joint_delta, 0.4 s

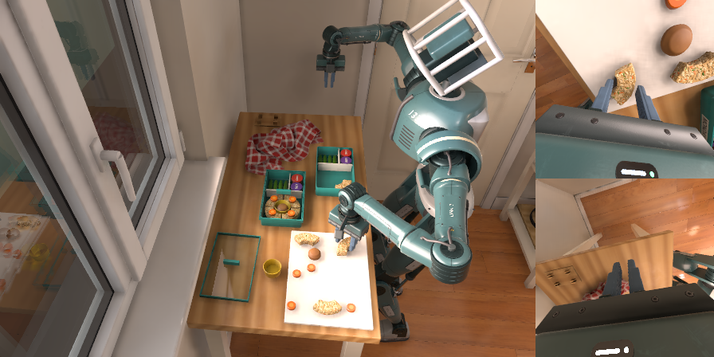R joints 117 84 -105 115 -83 100 -58, 359 -400 154, -1 -1 -100, -100 1 1, 13. L joints 75 84 -84 134 -97 85 -75, 306 317 40, 0 0 -100, 81 -59 0, 40. Torso joints 415. Base. Camera 438 1136 1099, 9 -71 -70, -100 -10 -3

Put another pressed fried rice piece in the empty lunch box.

L489496493497486489503494
